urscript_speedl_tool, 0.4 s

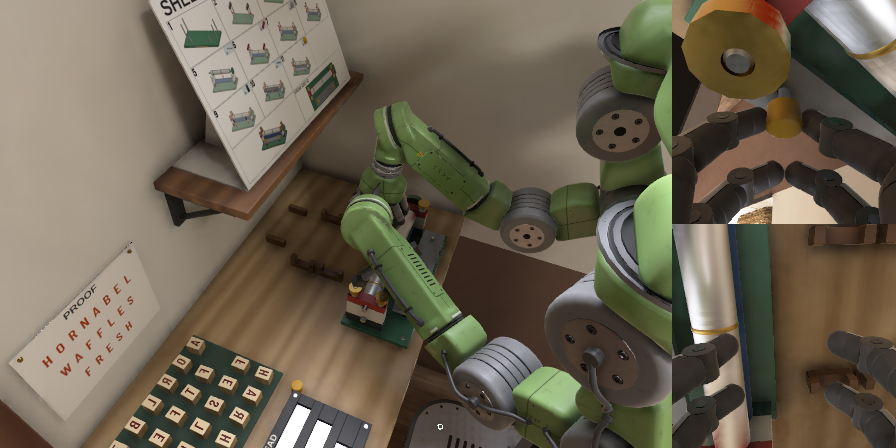R 101 727 736, -7 100 3, -91 -8 40, 53, tips 19 -35 146, 18 34 147, -18 35 146, -18 -35 147. L 178 763 579, 46 88 13, -28 0 96, 17, tips 18 16 147, 18 -17 146, -18 -7 144, -18 9 144. Base. Camera 1678, 1 71 71, 100 -2 0

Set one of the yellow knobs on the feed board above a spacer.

speedl(in_tool([0.000, 0.000, 0.000, 0.00, 0.00, 0.00]), a=5) # right
rq_move(146) # right
set_thumb([0.000, 0.000, 0.000]) # right
set_index([0.000, 0.000, 0.000]) # right
set_middle([0.000, 0.000, 0.000]) # right
set_ring([0.000, 0.000, 0.000]) # right
speedl(in_tool([0.009, 0.000, 0.015, -0.01, -0.02, 0.00]), a=5) # left
rq_move(253) # left
set_thumb([0.000, 0.000, 0.000]) # left
set_index([0.000, 0.000, 0.000]) # left
set_middle([0.000, 0.000, 0.000]) # left
set_ring([0.000, 0.000, 0.000]) # left
set_base([0.000, 0.000, 0.000])
